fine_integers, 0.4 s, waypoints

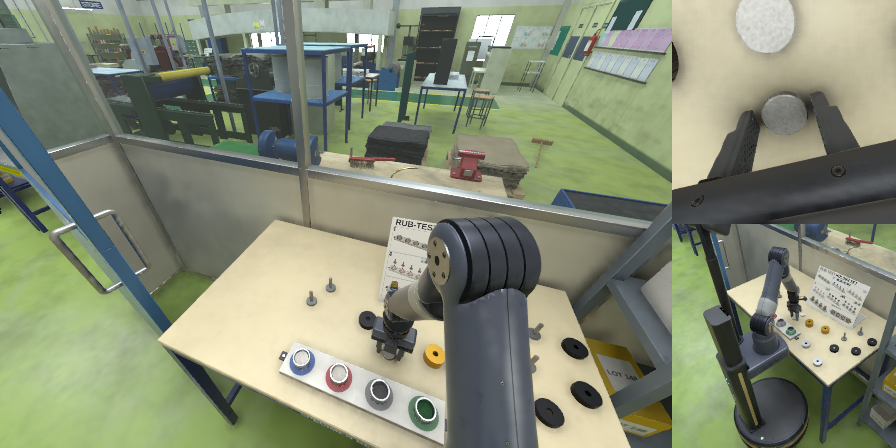R 408 171 13, -1 0 -100, -1 -100 0, 48. Base. Camera 22 186 753, 74 29 -61, 37 -93 0
40765,17125,1274,31381,-124,-160,4834,0,0,0

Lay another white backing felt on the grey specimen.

40765,17125,1274,31362,-112,-43,3534,-4,57,0
